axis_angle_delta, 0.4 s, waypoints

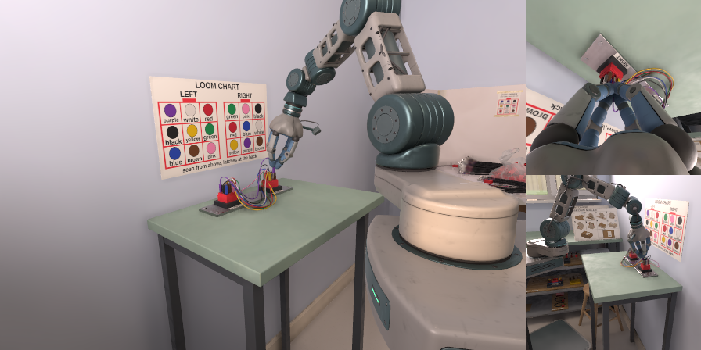R 404 -475 960, 33 -2 -94, 46 88 15, 1, tips 0 -9 160, 10 0 162, 0 11 160, -11 0 160. Base. Camera 239 434 1120, 22 -95 -22, -98 -22 -4

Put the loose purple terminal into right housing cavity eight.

position: 0.2 0.0 -1.2; rotation: 0.81 0.09 -0.58 0.4; gripper: 0.0; thumb: 0.0 1.2 -0.6; index: -1.7 0.0 -0.9; middle: 0.0 -1.4 -0.7; ring: 1.5 0.0 -0.8
base: 0.0 0.0 -0.1
